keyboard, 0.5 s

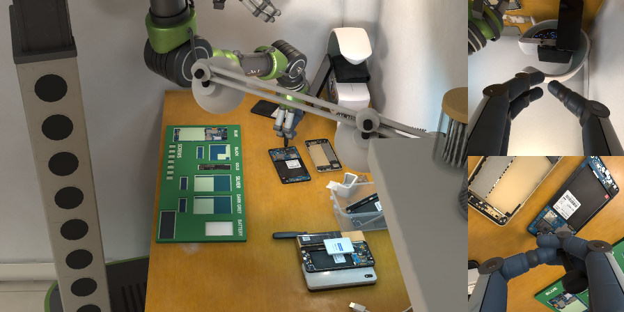R 141 1006 1482, -6 99 -12, -50 -13 -85, 0, tips 0 4 125, 12 -2 128, -12 3 128. L 99 752 1655, 77 64 -8, 8 4 100, 4, tips 0 11 146, 12 -10 147, -12 -10 147. Base. Camera 1054, 0 58 81, 100 0 0

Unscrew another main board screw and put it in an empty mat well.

R> d1 f1
